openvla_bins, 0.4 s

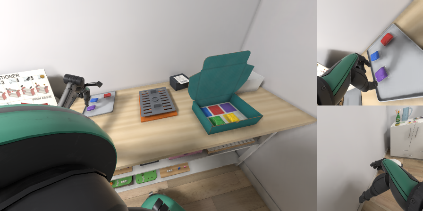R 532 312 147, 76 24 60, 36 61 -71, 96, tips 15 -12 123, 21 106 124, 4 106 125, -13 107 122, -28 104 102. L -465 -25 694, -20 80 56, 37 59 -72, 33, tips 15 -14 124, 15 -80 125, 6 -43 74, -10 -41 66, -21 -39 59. Base. Head 38 36. Camera 473, -8 -74 -67

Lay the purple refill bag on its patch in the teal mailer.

128 128 128 128 128 128 255 128 128 128 128 128 128 128 128 128 128 128 128 128 128 128 128 132 132 128 128 128 87 128 128 128 128 128 128 128 128 128 128 128 128 128 128 128 128 128 128 128 128
